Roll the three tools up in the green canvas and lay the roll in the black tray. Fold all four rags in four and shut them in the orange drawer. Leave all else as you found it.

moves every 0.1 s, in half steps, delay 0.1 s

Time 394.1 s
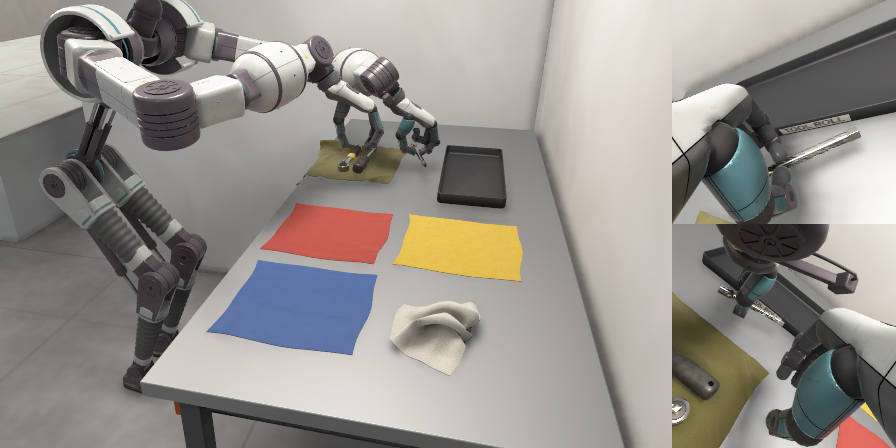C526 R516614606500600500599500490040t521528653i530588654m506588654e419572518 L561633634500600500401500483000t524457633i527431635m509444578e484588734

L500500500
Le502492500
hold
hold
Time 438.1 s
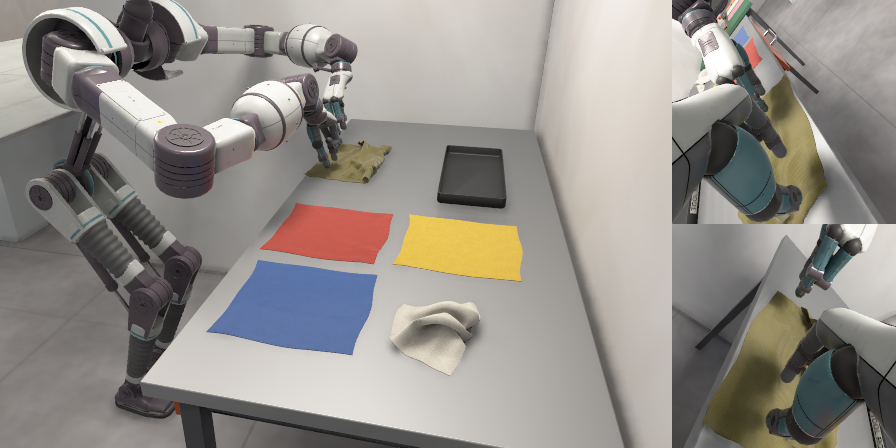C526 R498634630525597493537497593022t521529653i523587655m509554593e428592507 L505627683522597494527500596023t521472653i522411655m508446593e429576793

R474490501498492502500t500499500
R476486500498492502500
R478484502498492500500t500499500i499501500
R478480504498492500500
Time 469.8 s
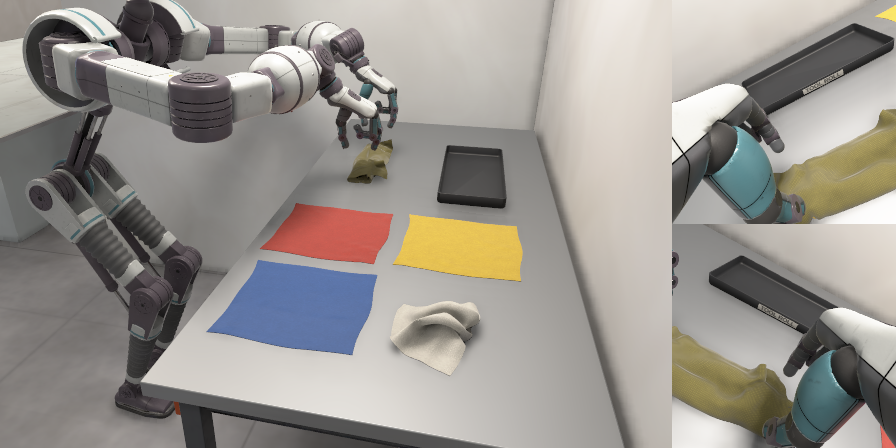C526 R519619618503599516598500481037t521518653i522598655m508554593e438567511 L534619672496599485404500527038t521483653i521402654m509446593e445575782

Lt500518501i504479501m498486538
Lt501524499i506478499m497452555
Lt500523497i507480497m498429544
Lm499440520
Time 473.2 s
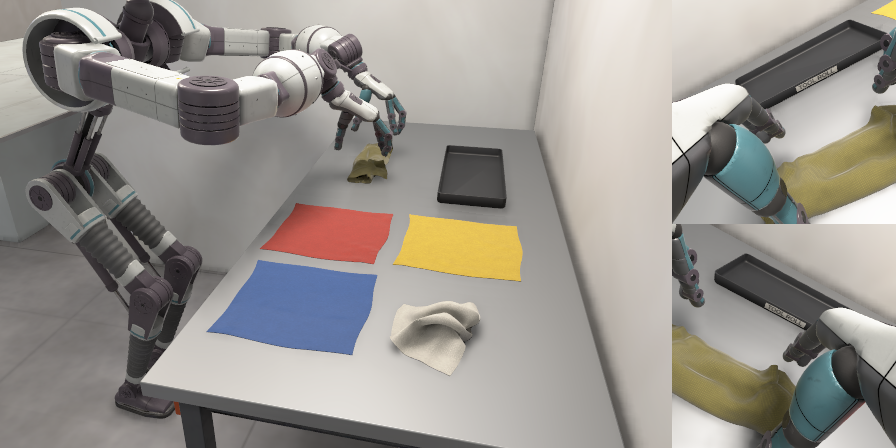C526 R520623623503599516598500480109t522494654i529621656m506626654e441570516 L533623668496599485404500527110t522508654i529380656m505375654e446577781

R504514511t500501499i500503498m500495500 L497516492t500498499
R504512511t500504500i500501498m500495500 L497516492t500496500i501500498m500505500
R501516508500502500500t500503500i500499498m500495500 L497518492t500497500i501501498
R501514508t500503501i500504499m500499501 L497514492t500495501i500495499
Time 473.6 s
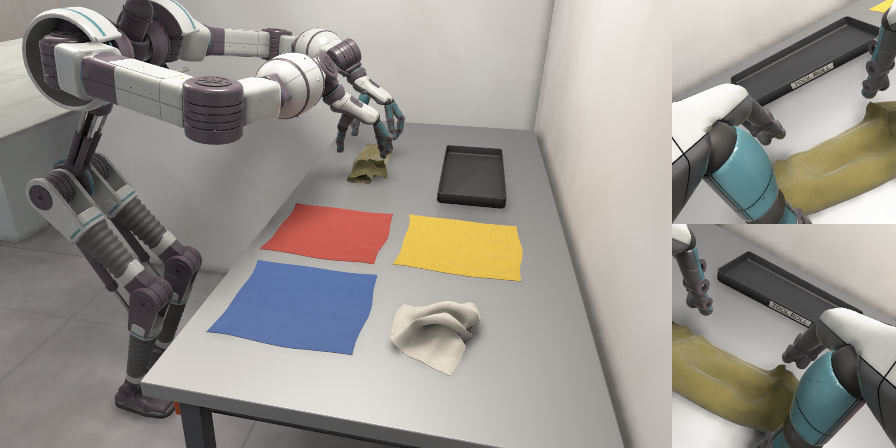C526 R521625626503599515598500479103t522497653i529620656m506621654e442570518 L532626667496599485404500527104t522504653i529380656m506379654e447578780

R501516506500502500500t500510501i500502500m500497500 L499514496t500498500i500496499m500502500
R501516504t500503500i500498499m500497500 L500516498t500498500i500502499m500503500
R500516502i500492499m500496499 L500518498
R500516502t500499500i500502500m500499500 L500518498i500505498
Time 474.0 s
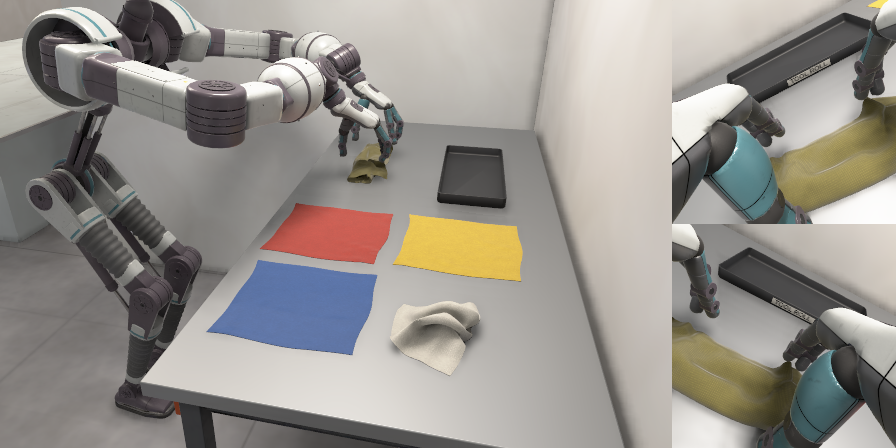C526 R521629627503599515598500478093t522505654i530620656m506617654e443572519 L532630666496599485404500527100t522501653i530379656m506382654e447579779

R500516500t500508500i500500501m500496500 L500518500t500495500i500496500m500502500
R500518500t500501500i500497500m500498501 L500516500t499500500i500502500m500501500
R500518500i500495499m500498500e500504502 L500518500t500501500
R498518500i500500499 L500518500t500502500i500499499
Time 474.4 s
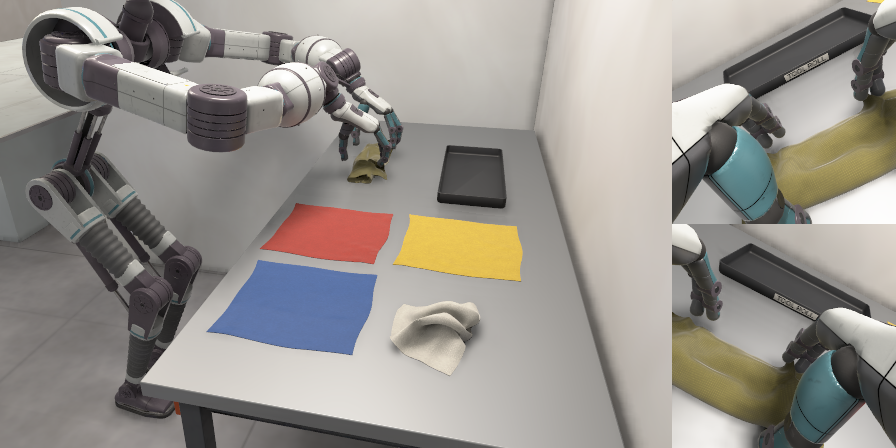C526 R521632627503599515598500478087t522507654i529617656m506613654e443575520 L532633665496599485404500527095t522498653i530381655m506385654e447580779

R500518500i500498500 L500518500i500499500
R500520500t500501500i500499500m500499500 L500518500i500501500
R500520500t500507500i500496500m500497500 L500520500
R500518500t500500499i500499500m500499500 L500518500
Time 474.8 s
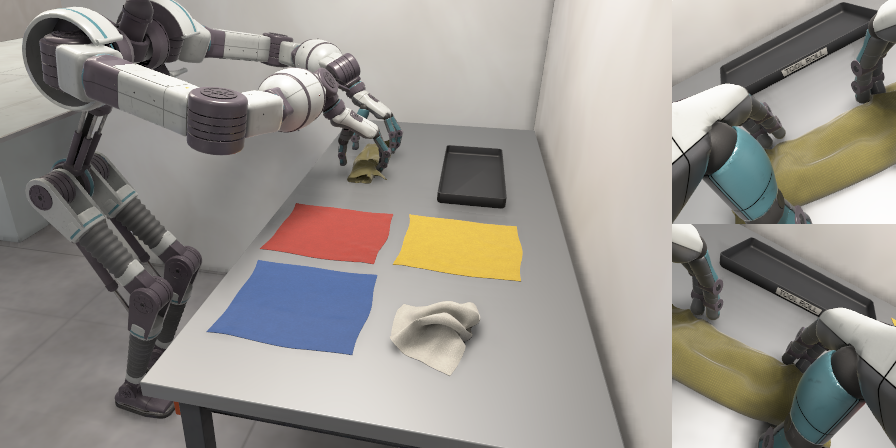C526 R521636627503599515598500478088t521504654i529614655m506612654e443576520 L531637665496599485404500527096t521500653i530383655m506385654e447582779

Rt500501500m500499500 L500512500
R498504500t500496500i500499500m500501500
hold
hold
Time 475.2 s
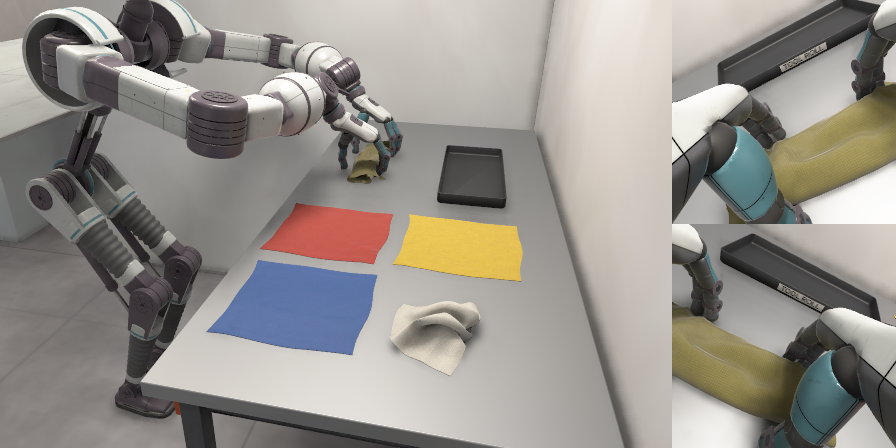C526 R521638627503599515598500478086t521506653i529613655m506611654e442578520 L532640665496599485404500527095t521500653i530384655m506385654e447583779

hold
Ri501498500
R502502500
hold
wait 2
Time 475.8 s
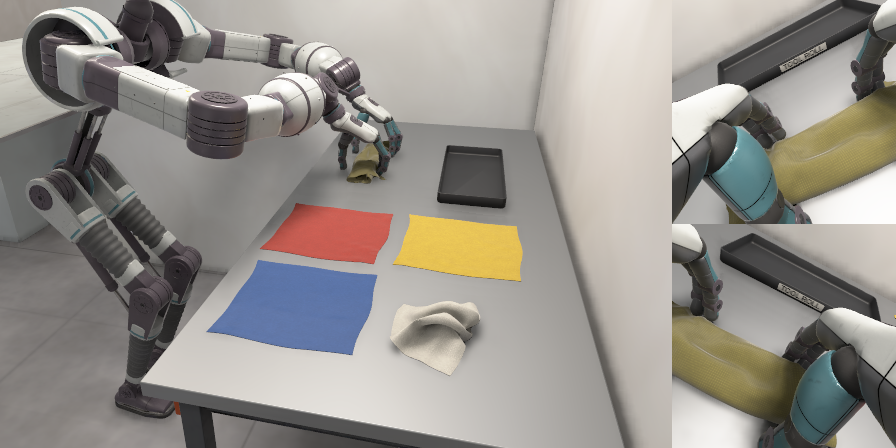C526 R521638627503599515598500478087t521504653i530611655m506611654e442578520 L531640665496599485404500527092t521498653i530386655m506386654e447583779

Lt500497500i500503500m500502500
Rt500504500i499497500m500498500 Lt500496500
Rt500501500i499499500 Lt500499500i500501500
Rt500502500i500498500 Lt500498500i500501500m500501500
Rt500507500i500495500m500497500 Lt500494500i500505500m500503500
Rt500502500i500497500m500498500 Lt500498500i500503500
Rt500505500i500496500m500497500 Lt500495500i500504500m500503500
Rt500498500i500499500m499500500 Lt500501500i500499500m500501500
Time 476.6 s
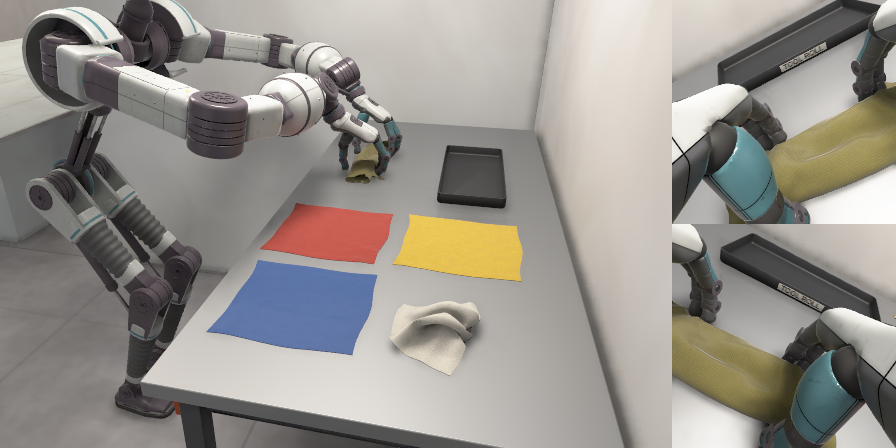C526 R521638627503599515598500478078t521510653i530608655m506608654e442578520 L532640665496599485404500527084t522493653i530390655m506389654e447583779

Rt500499500 Lt500499500i500501500m500503500
Rt500503500i500497500m500498500 Lt500497500i500503500m500502500
Rt500501500i500499500m500499500 Lt500499500i500501500m500501500
Ri500499500
Rt500506500i500495500m500497500 Lt500495500i500504500m500503500
Rt500501500i500498500m500499500 Lt500499500i500501500m500501500
Rt500502500i500498500m500499500 Lt500498500i500502500m500501500
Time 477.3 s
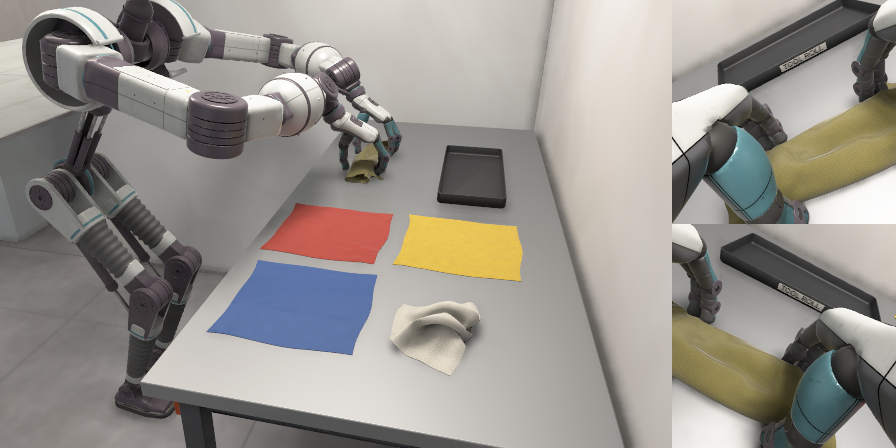C526 R521638627503599515598500478074t522512653i530606655m506606654e442578520 L532640665496599485404500527078t522491653i530393655m506392654e447583779

Rt500498500m500499500 Lt500501500m500501500
Rt500499500m500500501 Lt500498500i500503500m500504500
Rt500505500i500496500m500498500 Lt500495500i500503500m500502500
Rt500512499i500492500m500496500 Lt500488500i500507500m500503500
Rt501517498i500488499m500494499 Lt501484499i500510500m500505500
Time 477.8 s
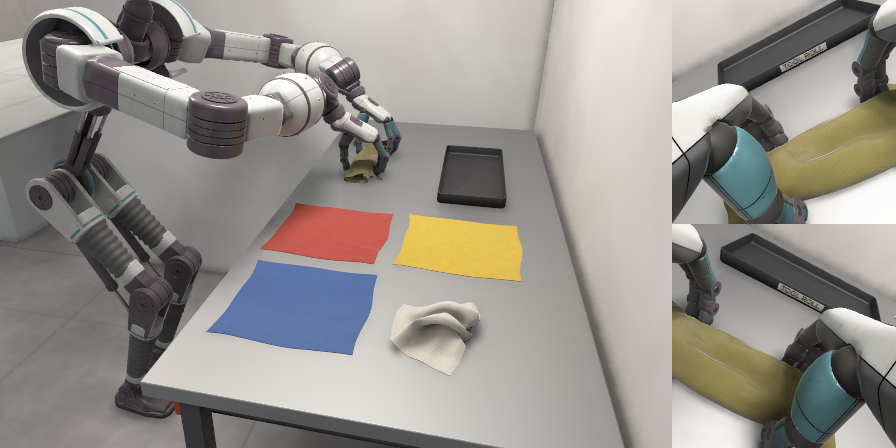C526 R521638627503599515598500478069t521514654i530604655m506604654e442578520 L532640665496599485404500527070t522486653i529397655m506395654e447583779

Rt500499500i500499500m500498500 Lt501484498i500511499m500507499
Rt500503500i500496500m500499500 Lt500490498m500507499
Rt500510500i500492500m500497500 Lt500494499
Rt501516498i500488499m500495499 Lt500496500i500504500m500504500
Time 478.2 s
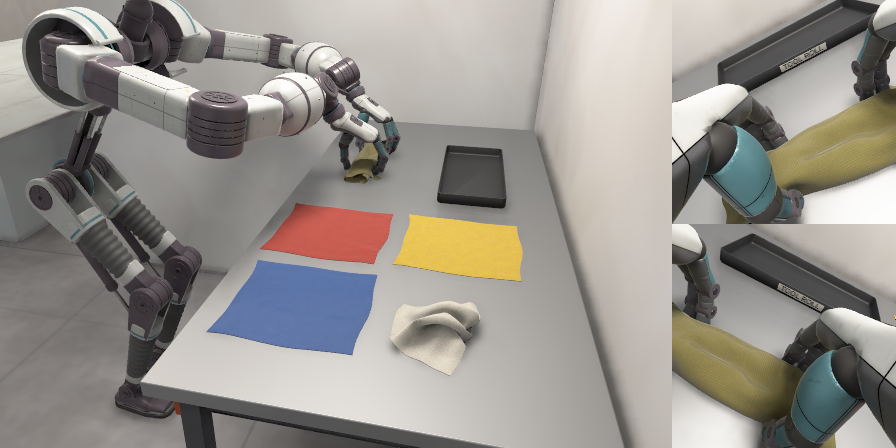C526 R521638627503599515598500478066t522516653i530604655m506601654e442578520 L531640665496599485404500527055t522477653i530403654m506401654e447583779

Rt501517498 Lt500497500m500503500
Rt501517498i500488499 Lt500499500i500501500m500501500
Rt501518498i499487499m500495499 Lt500503500i500498500m500500501
Lt500505500i500497500m500499500
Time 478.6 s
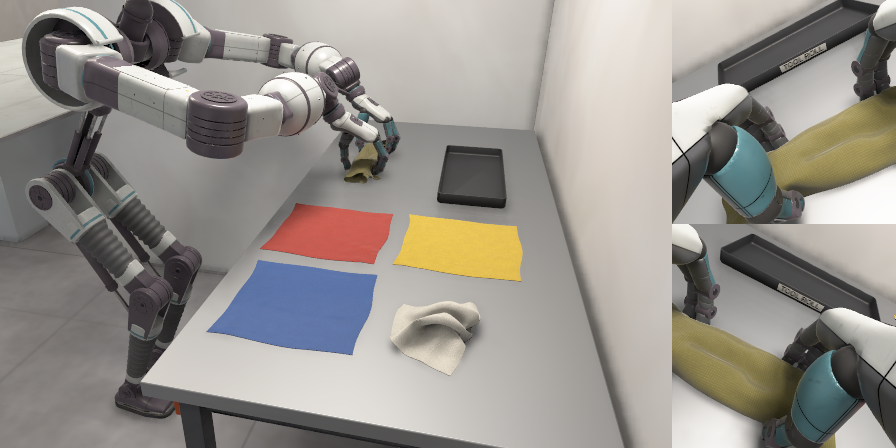C526 R521638627503599515598500478065t522516653i530604654m506600654e442578520 L531639665496599485404500527056t522479653i530404655m506402654e447583779

hold
Lt500502500
Lt500499500
Lt500492500i500504500m500502500
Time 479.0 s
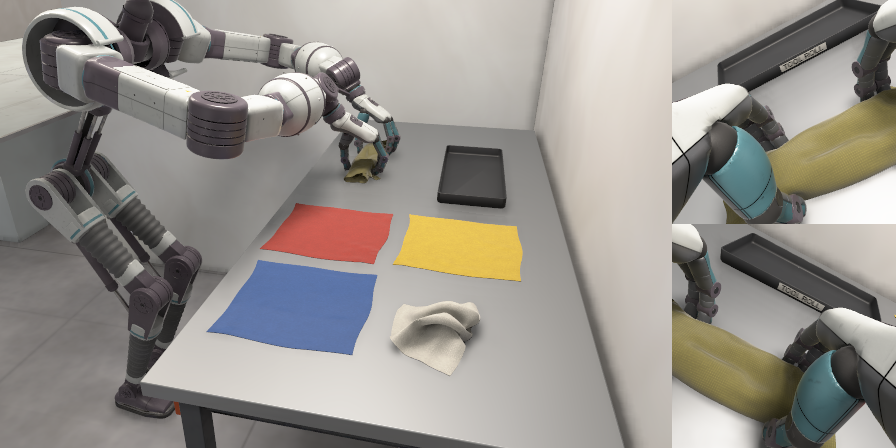C526 R521639627503599515598500478064t521517653i530604654m505599654e442578520 L532640665496599485404500527062t522484653i530401655m506400654e447583779

Lt501486499i500508500m500504500
Lt501482498i500511499m500506499
Lt501483497i500511498m500507499
Li500511498m500507499
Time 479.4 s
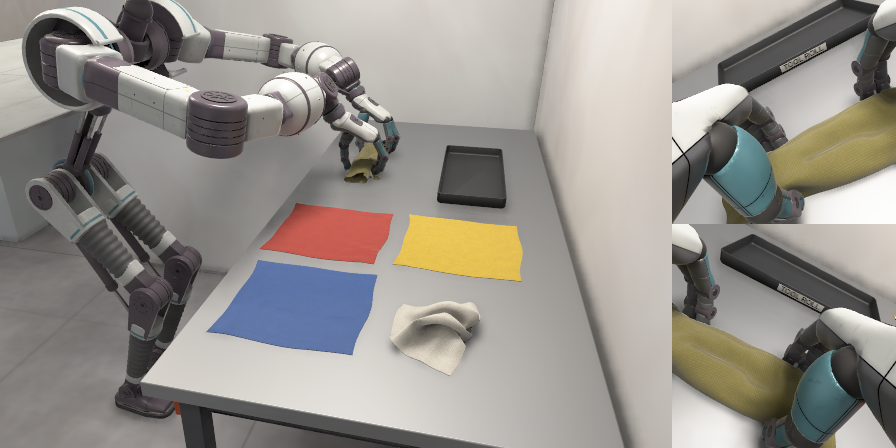C526 R521638627504599515598500478065t521517653i530604654m505600654e442578520 L531639665496599485404500527054t522478653i530405655m506402654e447583779

Lt501485498
Lt501486498i500509499
Lt501487498i500508499m500505499
Lt501489498i500507499
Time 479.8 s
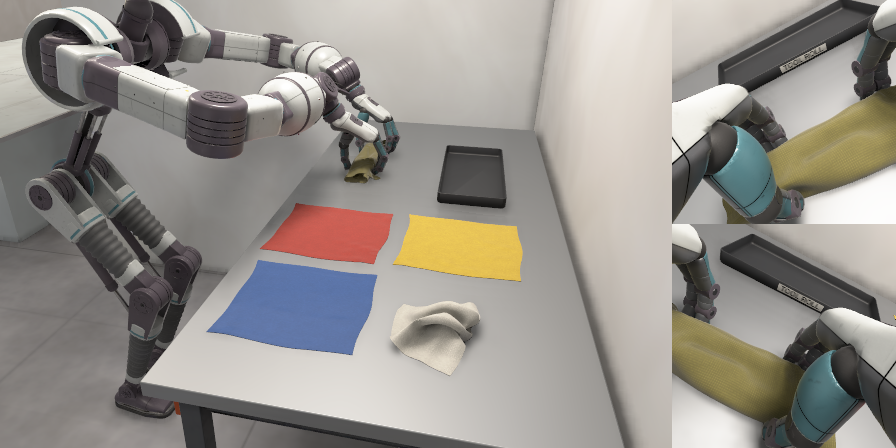C526 R521638627503599516597500478064t522517653i529604654m505598654e442578520 L531639665496599485404501527053t521478653i530406654m506403654e447583779

Lt501490499i500506500m500504500
Lt500491499i500505500
hold
Lt500492499
Li500504499m500503499
Lt500493499
Lt500494500i500503500
Lt500493500i500504500
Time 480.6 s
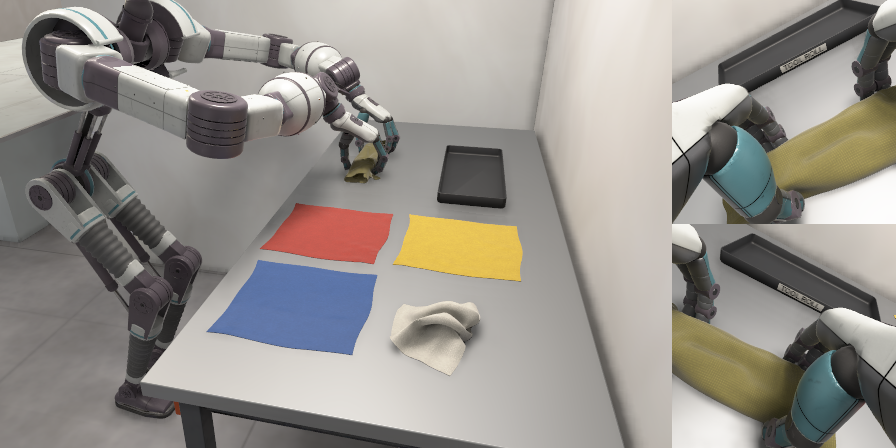C526 R521638627503599516598500478064t522517653i529604654m505598654e442578520 L531639665496599485404501527054t521479653i530406654m506403654e447583779

Lt501488498i499507499m500505499
Lt501482497i499511498m500506499
Lt501482497
hold
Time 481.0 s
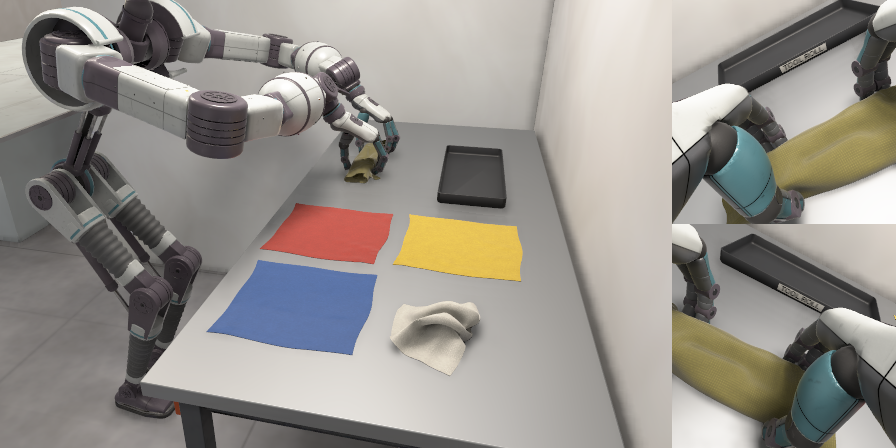C526 R521638627503599516598500478064t522517653i529604654m505598654e442578520 L531639665496599485404501527053t521478653i530406654m506404654e447583779

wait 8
R502498500 L502498500
R502494500 L502494500
R502490500 L502490500m500506499
R502490500 L502492500t501483497i500509499m500507499
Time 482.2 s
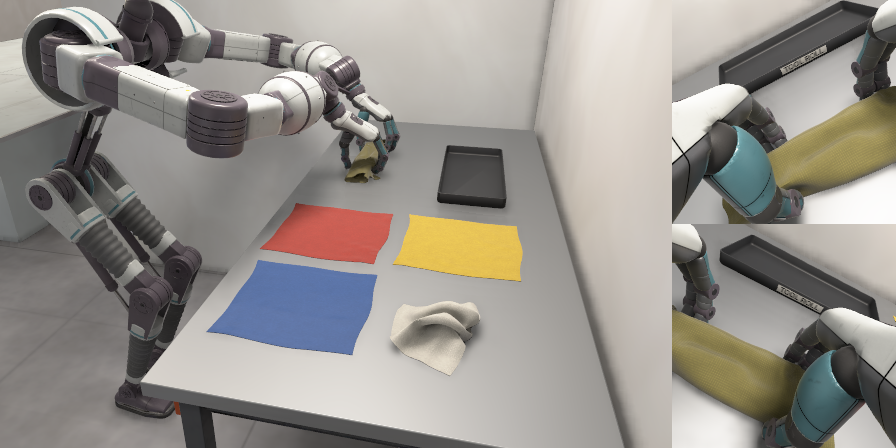C526 R522637627503599515598500478064t522517653i529604654m505598654e442578520 L532638665496599485404501527048t521476653i530410654m506405654e447582779

R502490500m500496500e502488498 L504492499t501484497i500507499m500507499
R502490502t501517498i500486500m500495500 L504492499t501485497m500508499
R502488502 L504490499i500504500
R502488500t500516497i500486499m501495499 L504488499t501491499i500500501
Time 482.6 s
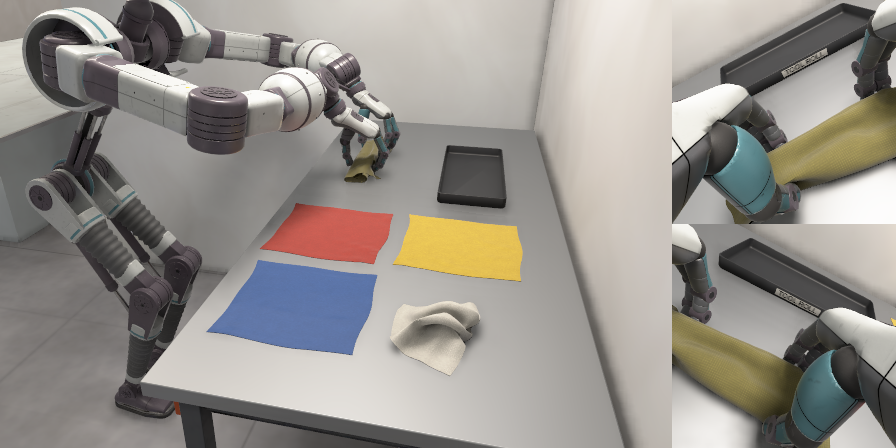C526 R522635627503599515597500478057t522521653i529602655m505596654e443576520 L532636665496599485404500527036t521468652i529418653m506406654e447582779

R500490500t500511499i500489499 L502488500t501495499i500502500m500505499
R500492500t500509499i500490499m500496500 L502488500t500497500i500503500m500504500
R502492500t500505500i500493500m500498501 Lt500500501i500501500
Rt500503500 Lt500503502
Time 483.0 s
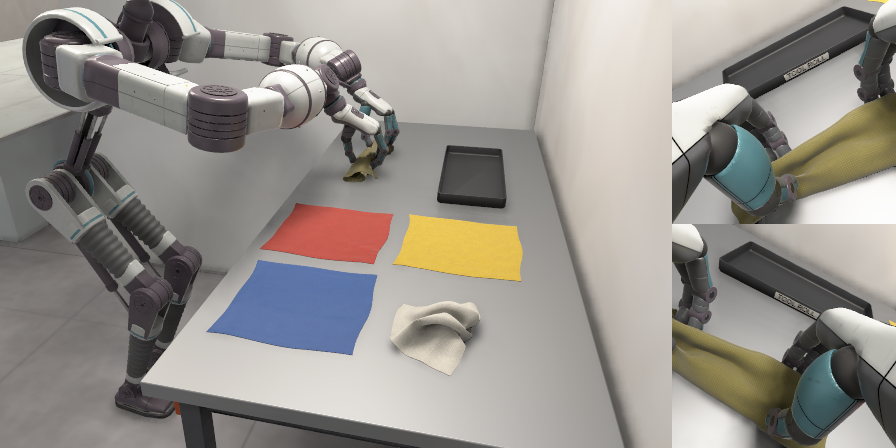C526 R522633627503599515598500478042t522529653i530594654m506591653e443575520 L532634665496599485404500527020t522459651i529421653m506415653e447581779

Rm500499501 L500500500i500499501m500501501
Rt499501500m500498500 Lt500503501i500499501
Ri500498500
Rt499501500 Lm500501500
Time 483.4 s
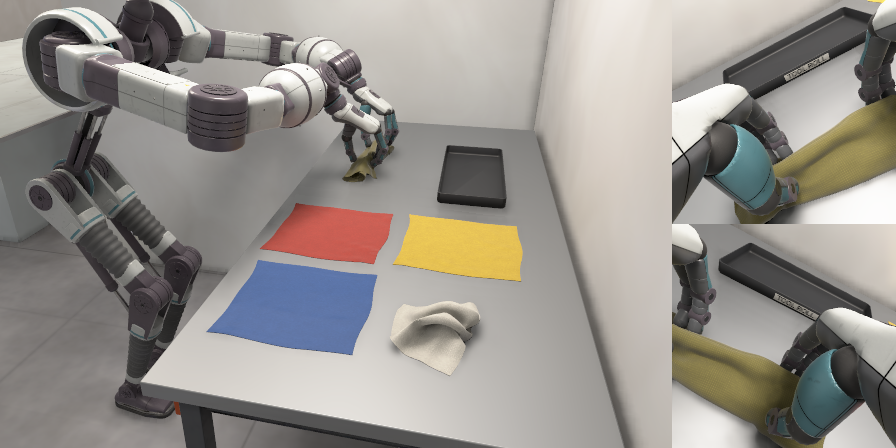C526 R522632627503599515598500478041t522529653i530591655m506589654e443574520 L532633665496599485404500527024t522462652i529419654m506416654e447581779

hold
Rt500501500 Lt500501500
Rt500501500
Lt500501500
hold
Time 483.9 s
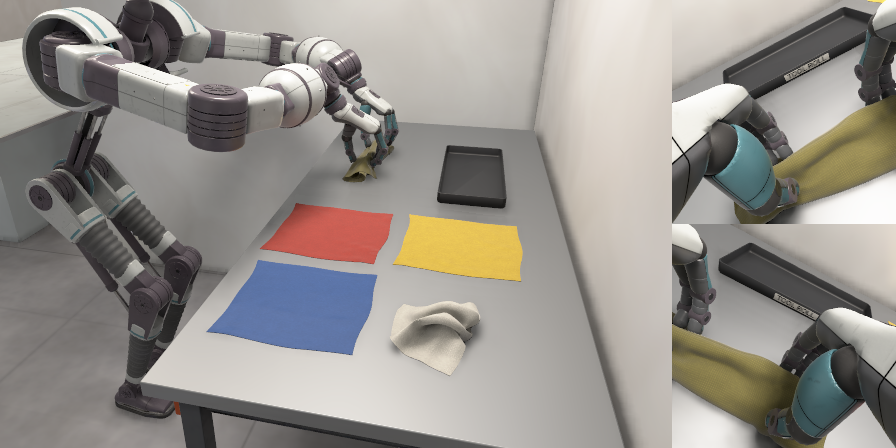C526 R522632627503599515598500478041t522528653i530592655m506589654e443574520 L532633665496599485404500527025t522463653i529419654m506417654e447581779

hold
Rt500501500 Lt500501500i500499500
R498502500t499500500i500499500m500501500 L500500500502502500500t500502500m500499500
R496502503498498498500t499499500 L498500500502504498500i500498500
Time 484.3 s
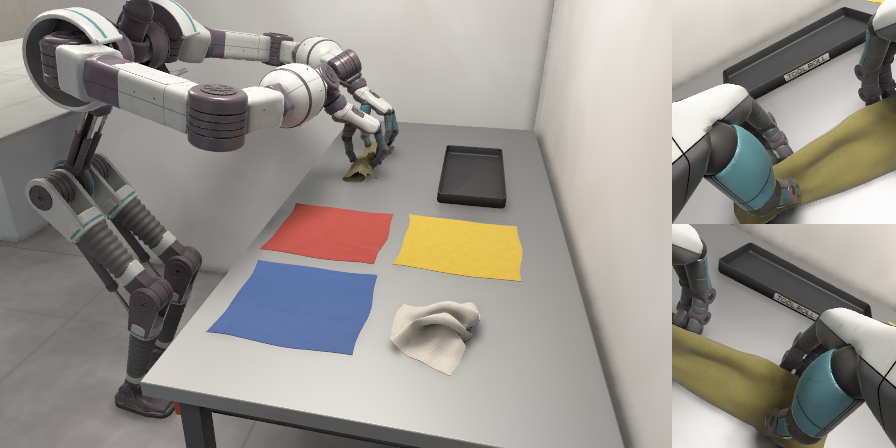C526 R522632627503599515598500478042t522528653i530592655m506589654e443574520 L532633665496599485404500527026t522464653i529419654m506417654e447581779

R496500503496496499500t500495500i500502500m500505501 L498500498502504498500t500506500i500494500m500496500
R496500503496496499500t500498500i500499500m500501501 L498500500502504498500t500504500i500497500m500498500
R498500502496496499500t500495500i500502500m500504500 L498500500504506497500t500506500i500495500m500496500
R498500502t500499500i500499500m500500499 L498500500504506497500t500503500i500498500m500498500
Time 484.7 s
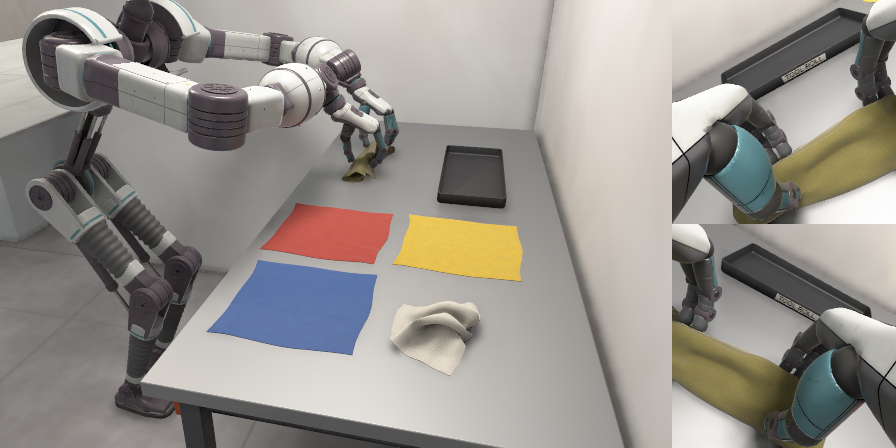C526 R522632627504599513598499480048t522525653i530593655m506592655e443574520 L532633665497599486405501530034t521469653i529414654m506414654e447581779

R496498503498498498500t500496499i500503499m500504499 L498500500502504498500t500505500i500495500m500495500
R496500503498496498500t500499500i500500499m500501500 L500500500502504498500t500502500i500498500m500498500
R496500503496496499500t500496500i500504499m500504500 L500500500502504498500t500505500i500495500m500495500
R496500503496496501500t500498500m500502500 L498500498502506498500t500503500i500498500m500498500
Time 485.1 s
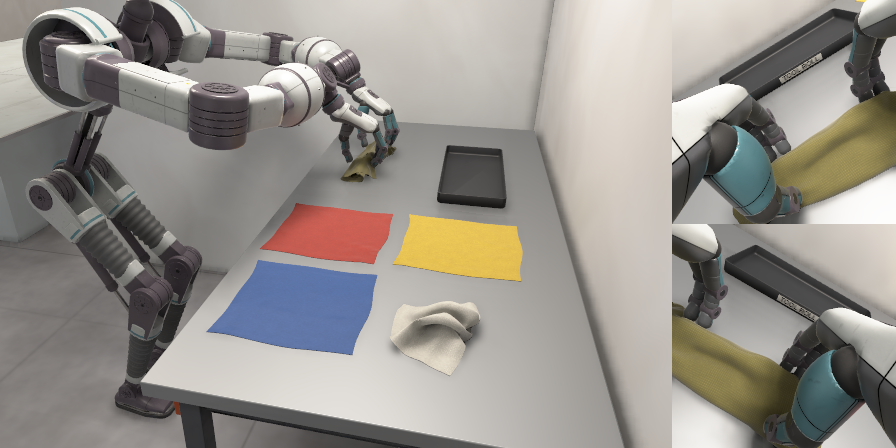C526 R521632628505599511598497482053t521521653i530595654m506595654e443574521 L532634665498599488406502533043t521474653i529410654m506410654e447581779

Rt500495500i500506500m500505500 L498500500502506498500t500505500i500495500m500495500
R498500502498498498500t500498500i500501500m500502500 L498500500502504498500t500502500i500498500m500498500
R498500500496496499500t500496500i500503500m500504500 L500500500502504498500t500505500i500496500m500496500
R498500500496496499500t500498500i500500501m500501500 L498500498504504497500t500502500i500499500m500499500
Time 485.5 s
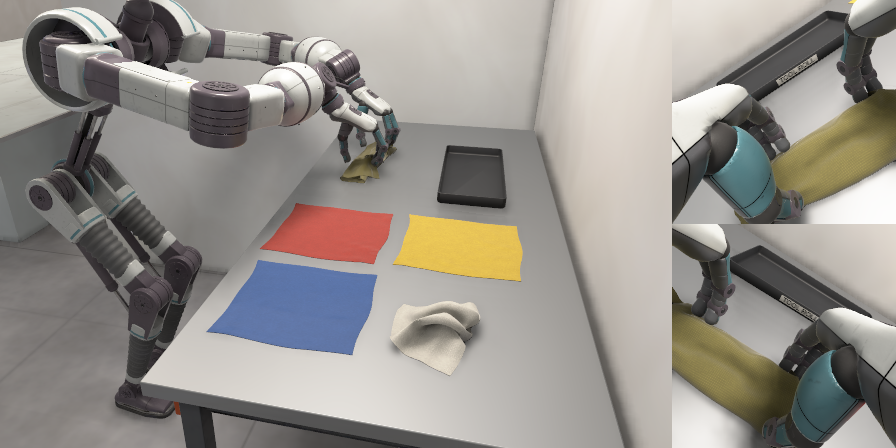C526 R521632628505599509599497484061t521518653i530600654m506599654e444573521 L532633665500599490407504537052t521478653i530406654m506405654e447581779

R500500500498496498500t500495500i500504500m500504500 L500500500504504497500t500505500i500496500m500496500
R498500502498498498500t500499500i500501500m500501500 L500500500502506498500t501502500i500498500m500499500
R498500502496498499500t500496500i500503500m500504500e502492502 L500500500502506498500t501505500i500495500m500496500
Rt500494500i500506500m500507500e502490502 L498500500502504498500t500501500i500499500m500499500
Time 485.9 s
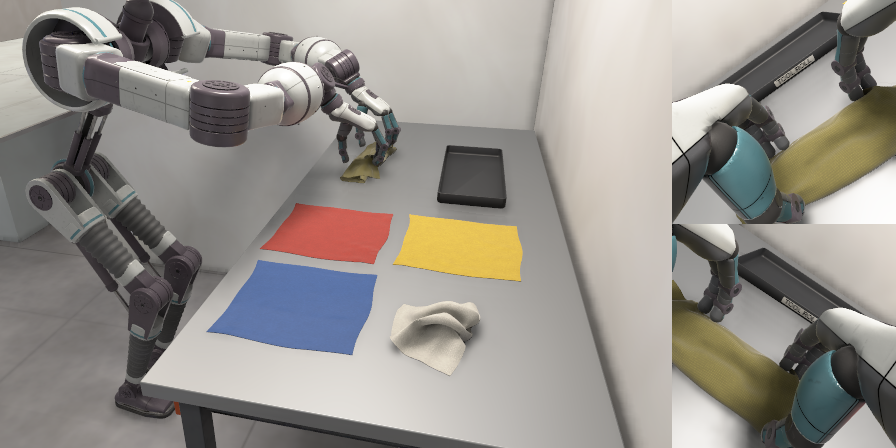C526 R520632628506600507599495486068t521514653i530602654m506602654e444572521 L532633665501600491408504540059t521482653i530402654m506402654e447581779

R500502500498498500500t500491500i500509500m500509500 L500502500t500504500i500496500m500496500
R500504498t500499500i500500501m500500501 L500504500t500501500i500499500m500499500
R502508500t500499500i500500501m500501500 L500508498t500504500i500496500m500495500
R500512500t501497500i500502500m500503500 L500510500t500501500i500499500m500499500
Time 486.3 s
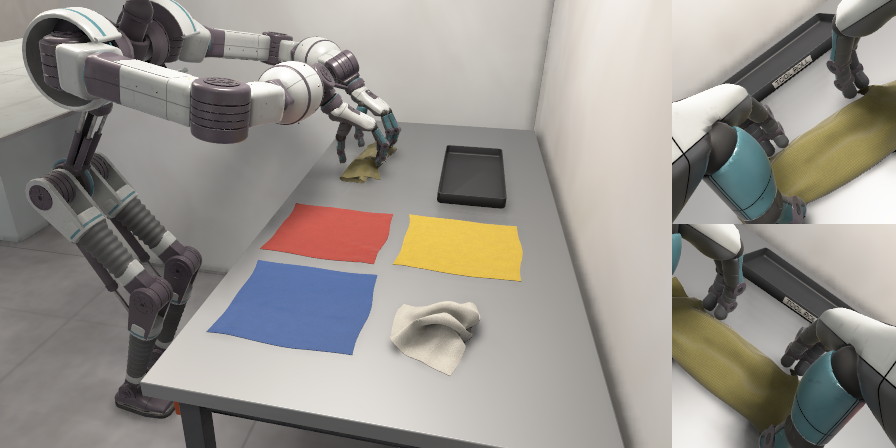C526 R520632628506600505599495488081t521507653i530609655m506609655e444571522 L532634665502600492409505542066t521485653i530399654m505399654e447581779

R500516500 L500514500t500504500i500496500m500496500
R500518500t500498500i500502499m500502500 L500514500t500501500i500499500m500499500
R500520500t500498500i500502500m500501500 L500518500t500504500i500496500m500496500
R500520500 L500518500t500501500i500499500m500499500e502496500
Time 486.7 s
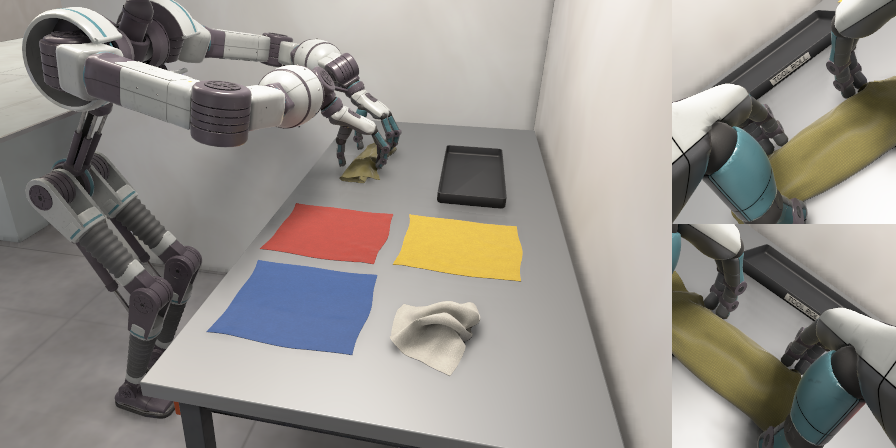C526 R520635628506600505599495488085t522505653i530611655m506611654e444573522 L531636665502600492409505542072t521488653i530396654m505396654e447582779

R500520500i500501500 L500520500t500504500i500496500m500496500e502496500
R500520500 L500516500t500506500i500495500m500494500e498506500
R500512500 L500512500i500495500e498506500
hold
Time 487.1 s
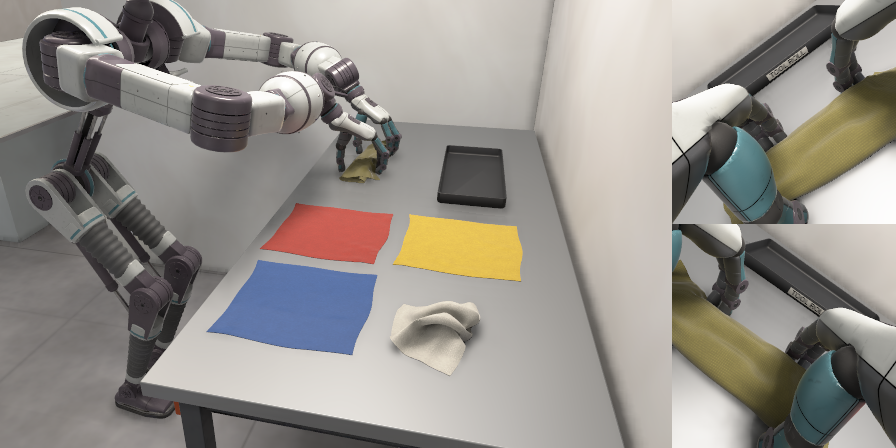C526 R520639628506600505599495488087t521504653i530612655m506612654e444575522 L532640665502600492409505542079t521491653i530392654m505392654e447582779

R500508500 Lt500504500
Lt501504500
R500508500 Lt501505501
Rt500501500 Lt501502501i500502500m500502500
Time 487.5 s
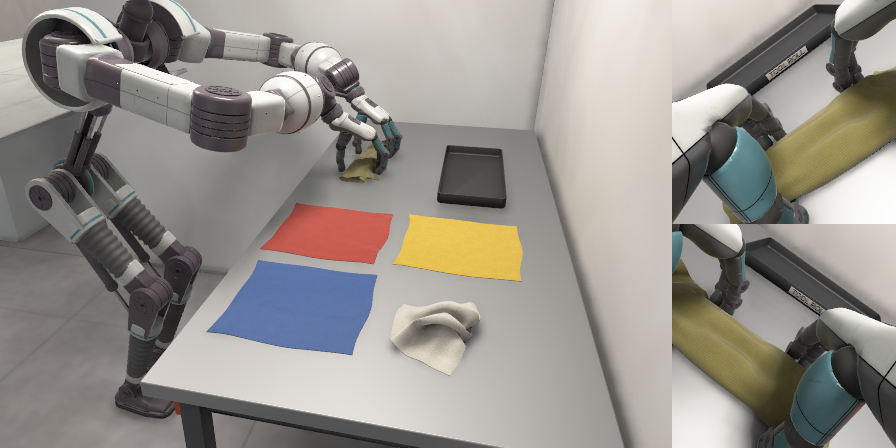C526 R520639628505600505599496488087t521504653i530612655m506612654e444575522 L532640665502600492409505542085t521495653i530389654m505389654e447582779

Rt500505500i500497500m500498500
Rt500509500i500494500m500497500 Lt500498500i500503500m500503500
Rt501515500i500491500m500495499 Lt500497499i500503500m500504500
Rt501518500i500489500m500494499
Rt500499500i500502500m500500501 Lt500499500i500502500m500501500
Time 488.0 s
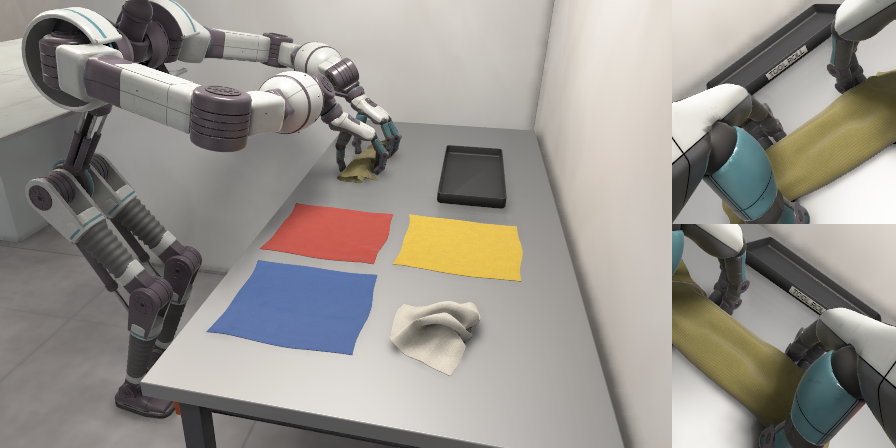C526 R520639628504600506599496488075t521511653i530605655m506607654e444576522 L531640665501600493409504542081t521494653i530393654m505392654e447582779

Rt500497500i500503500m500500501 Lt500493501i500506500m500503500
Lt501487501i500509500m500505500
Rt500497500 Lt501481500i500512500m500506500
Ri500499500 Lt501483499i500510500m500506500
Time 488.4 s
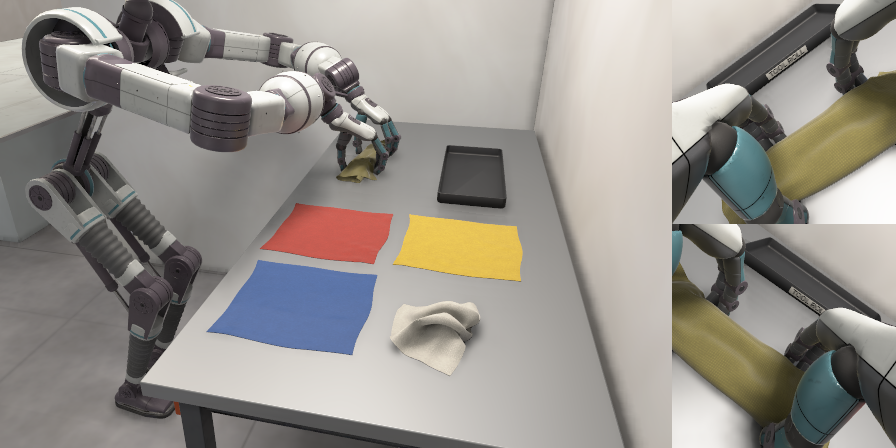C526 R520639628505600506599496488076t521511653i530607655m506607655e444575522 L531640665501600493409504542070t521488654i530399654m505397654e447582779

Rt500501500i500497500m500498500 Lt501486498i500509499m500507499
Rt500505500 Lt500492499i500507499m500507499
Rt501511500i500494500m500496499 Lt500495500i500506500
Rt501514499i500493499m500496499 Lt500497500
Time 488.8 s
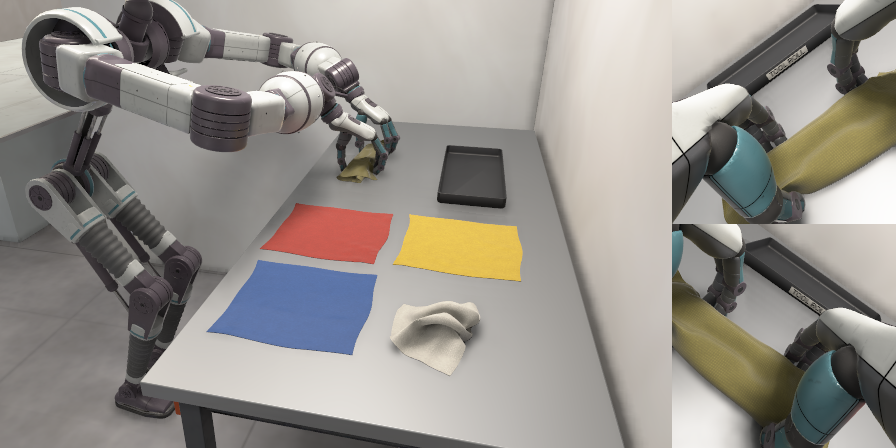C526 R520639628505600506599496488073t521511653i530604655m506605655e444576522 L531640665502600492409505542055t522480653i530404654m505404654e447582779

Ri500493500m500496500 Li500505500m500502501
Rt501515499i500492500m500496500 Lt500498500i500503500m500500501
Rt501512500i500493500 Lt500501500i500500499m500498501
Rt500509500i500495500m500499500 Lt500502500i500497500m500496500
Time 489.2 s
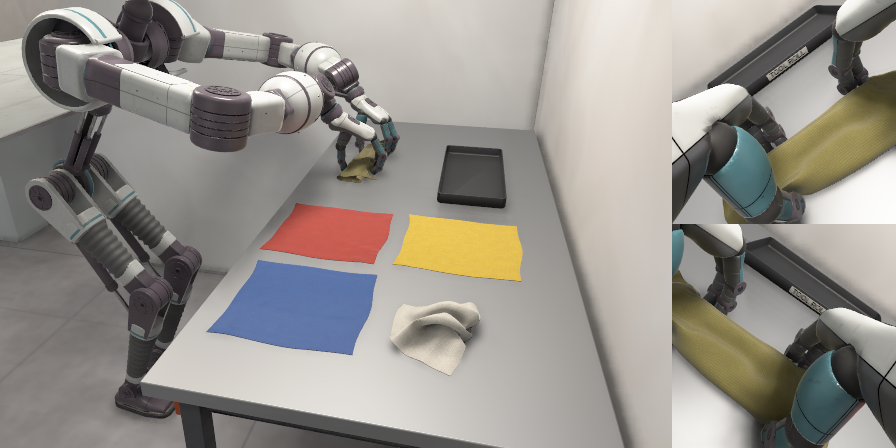C526 R520639628504600506599496488067t521514653i530603655m506600654e444576522 L531640665502600492409505542056t522480653i530404655m505404655e447582779

Rt500507500m500501500 Lt500503500i500497500
Rt500506500i500496500 Li500497500
Lt500501500i500501500m500502500
Rt501511500i500494500m500499500 Li500501500m501500500
Rt501516499i500491500m500497500 Lt500496500i500503500m500501500
Rt501517499i500490500 Lt500492500i500505500m500502500
